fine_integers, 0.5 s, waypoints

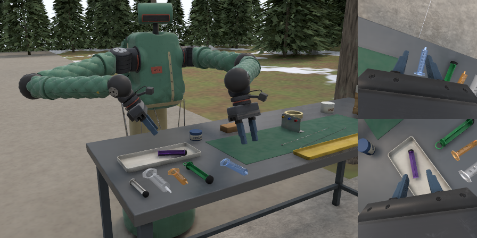R 797 -345 122, 24 53 -82, 92 -40 1, 43. L 1059 -102 120, 34 3 -94, 10 -99 0, 43. Camera 1810 -768 475, -85 45 -27, 47 88 -2
79735,-34531,12212,-22744,-14867,-7280,4336,105922,-10248,11981,-30770,-1625,-5407,4268

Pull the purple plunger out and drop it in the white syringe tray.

done
